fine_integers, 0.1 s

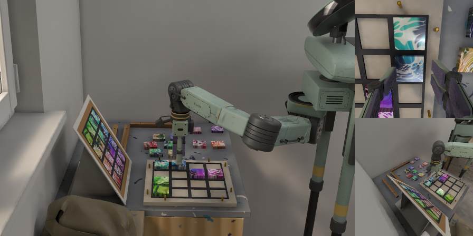R 660 2 58, 0 0 -100, 1 -100 0, 58. Base. Camera 707 1609 847, -2 -93 -37, -100 1 3
66014,220,5767,31395,126,41,5815,0,0,0

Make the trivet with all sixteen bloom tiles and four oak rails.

66728,-4286,6467,31384,-17,29,5815,-2,20,1
